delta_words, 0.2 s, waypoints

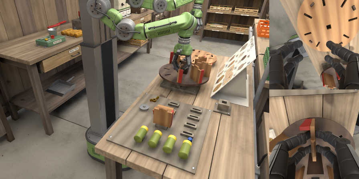R 258 473 1008, 1 100 -2, -89 1 45, 1, tips 18 -10 144, 18 7 144, -18 8 144, -18 -9 144. L 430 388 1509, -10 99 -9, 69 0 -72, 50, tips 18 33 147, 18 -33 147, -18 -33 147, -18 33 147. Base. Camera 1414, 1 52 86, 100 -1 0

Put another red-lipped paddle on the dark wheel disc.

R down 1 tipaway 0 close 1t500500500i500500500m500500500r500499500 L right 0 open 1t500500500m500500500r500500500 B500500500
